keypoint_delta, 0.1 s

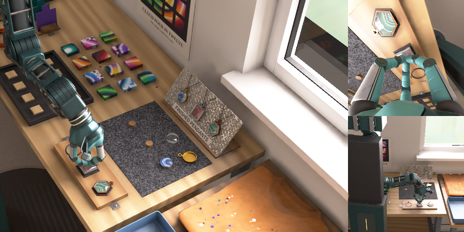R -154 1254 1098, 0 100 0, -90 0 43, 1, tips 0 -9 151, 7 4 151, -8 5 151. Base. Camera 1300, 5 69 72, 100 -7 0

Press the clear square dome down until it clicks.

R499509500504500499496500503t500498501i502501501m498500501 B500500500
